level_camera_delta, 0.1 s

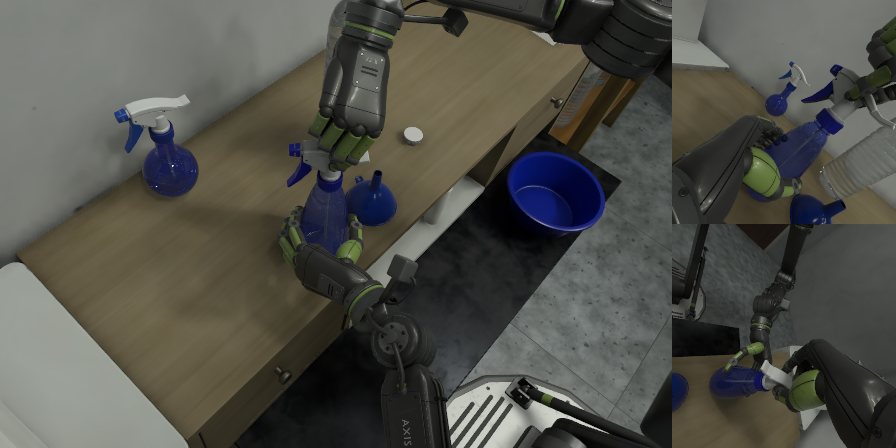R 49 546 465, -33 94 -3, 9 -1 -100, 4, tips 16 35 124, 16 65 125, 6 44 74, -10 40 65, -21 39 59. L 49 682 453, 5 26 96, 100 0 -6, 60, tips 16 -11 124, 21 -85 126, 5 -88 125, -12 -88 122, -27 -85 109. Camera 762, 8 83 55, 100 -9 0

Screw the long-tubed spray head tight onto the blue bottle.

R499499501501502500496t503528487i505471487m500500498r500500497l501501497 L500501500500500500485t499480498i499508500m500506500r500504500l500500500
